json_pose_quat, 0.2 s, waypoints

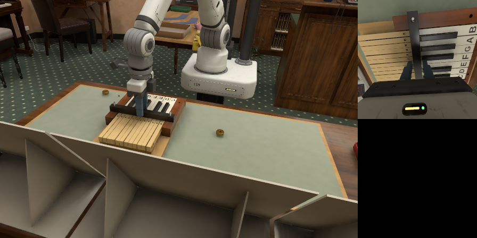R 557 -156 83, -1 0 -100, -100 -1 1, 28. Base. Camera 1230 125 529, -81 -19 -55, -25 97 4
{"arm": {"position": [0.557, -0.156, 0.083], "rotation": [0.003, 0.710, -0.704, -0.002], "gripper": 0.028}, "base": [0.000, 0.000, 0.000]}

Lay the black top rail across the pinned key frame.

{"arm": {"rotation": [0.003, 0.710, -0.704, -0.001], "gripper": 0.035}}
